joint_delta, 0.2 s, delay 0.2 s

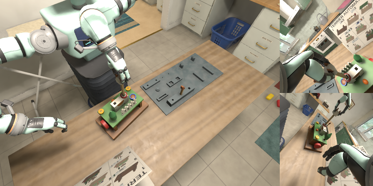R joints 45 109 -37 104 156 -71 -33, 428 -393 189, 0 0 -100, 53 85 0, 29, tips 12 18 104, 20 60 105, 5 60 105. L joints 136 25 -91 86 120 -95 121, 469 -110 282, 1 1 -100, -100 -5 -1, 21, tips 13 -21 104, 20 -54 106, 5 -54 105. Torso joints 230. Base. Camera 767 -285 699, -40 37 -84, 69 73 -1

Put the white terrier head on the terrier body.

Rt500500500i500500500m500500500 L479493488524463524518485t501483495i499508498m500507497 B500500500
